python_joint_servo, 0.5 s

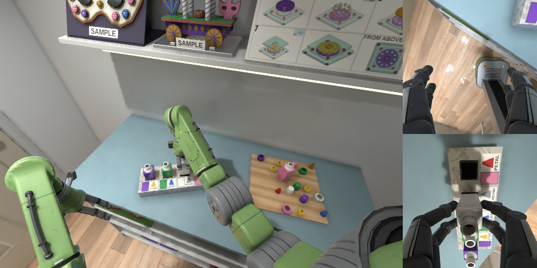R joints -20 21 49 39 127 139 -31, 582 -17 134, 0 0 -100, -100 4 0, 38, tips 18 -28 146, 18 26 146, -18 26 146, -18 -27 146. L joints 23 -39 95 62 72 -161 138, 396 334 166, 0 0 -100, 0 -100 0, 126, tips 18 74 147, 18 -74 147, -18 -74 147, -18 74 147. Torso joints 790. Base. Head -10 45. Camera 114 -13 769, 70 -12 -71, -17 -99 0
right.servo_j([-0.347, 0.364, 0.852, 0.679, 2.210, 2.424, -0.544])
right.gripper.move(0.038)
right.move_thumb(0.018, -0.028, 0.146)
right.move_index(0.018, 0.026, 0.146)
right.move_middle(-0.018, 0.026, 0.146)
right.move_ring(-0.018, -0.027, 0.146)
left.servo_j([0.409, -0.678, 1.651, 1.076, 1.249, -2.811, 2.410])
left.gripper.move(0.126)
left.move_thumb(0.018, 0.074, 0.147)
left.move_index(0.018, -0.074, 0.147)
left.move_middle(-0.018, -0.074, 0.147)
left.move_ring(-0.018, 0.074, 0.147)
torso.move(0.790)
base.move(0.000, 0.000, 0.000)
head.move(-0.173, 0.784)

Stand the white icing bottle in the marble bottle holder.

right.servo_j([-0.343, 0.364, 0.748, 0.725, 2.295, 2.314, -0.469])
right.gripper.move(0.023)
right.move_thumb(0.018, -0.019, 0.144)
right.move_index(0.018, 0.013, 0.142)
right.move_middle(-0.018, 0.013, 0.142)
right.move_ring(-0.018, -0.013, 0.142)
left.servo_j([0.409, -0.679, 1.651, 1.077, 1.249, -2.811, 2.410])
